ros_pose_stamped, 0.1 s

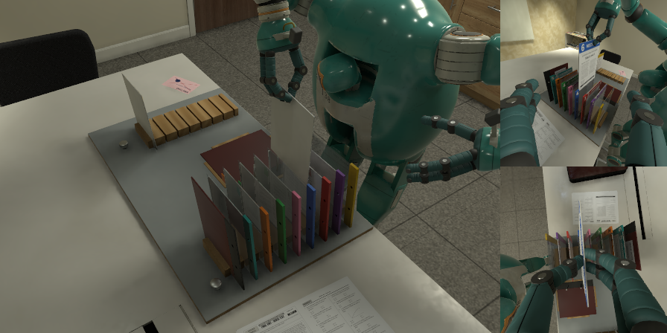R 420 73 425, 9 40 -91, 98 -19 1, 0, tips 0 -6 145, 12 7 146, -12 7 146. L 328 334 403, 40 -87 -27, -89 -44 9, 126, tips 0 75 145, 12 -74 147, -12 -74 147. Base. Camera 992 633 947, -48 -57 -67, -76 65 0
right_pose: {position: {x: 0.4196, y: 0.0729, z: 0.4249}, orientation: {x: -0.754, y: -0.623, z: -0.166, w: 0.128}}
right_gripper: {position: 0.0000}
right_thumb: {thumb_x: 0.0000, thumb_y: -0.0062, thumb_z: 0.1448}
right_index: {index_x: 0.0115, index_y: 0.0068, index_z: 0.1460}
right_middle: {middle_x: -0.0115, middle_y: 0.0068, middle_z: 0.1458}
left_pose: {position: {x: 0.3282, y: 0.3343, z: 0.4027}, orientation: {x: 0.691, y: -0.398, z: 0.493, w: 0.348}}
left_gripper: {position: 0.1261}
left_thumb: {thumb_x: 0.0000, thumb_y: 0.0751, thumb_z: 0.1454}
left_index: {index_x: 0.0115, index_y: -0.0741, index_z: 0.1465}
left_middle: {middle_x: -0.0115, middle_y: -0.0741, middle_z: 0.1465}
base: {forward: 0.0000, left: 0.0000, turn_left: 0.000}

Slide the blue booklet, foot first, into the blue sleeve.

right_pose: {position: {x: 0.4191, y: 0.0709, z: 0.4120}, orientation: {x: -0.747, y: -0.628, z: -0.173, w: 0.135}}
right_thumb: {thumb_x: 0.0000, thumb_y: 0.0205, thumb_z: 0.1277}
right_index: {index_x: 0.0115, index_y: -0.0149, index_z: 0.1333}
right_middle: {middle_x: -0.0115, middle_y: -0.0130, middle_z: 0.1355}
left_pose: {position: {x: 0.3284, y: 0.3345, z: 0.4025}, orientation: {x: 0.691, y: -0.398, z: 0.493, w: 0.348}}
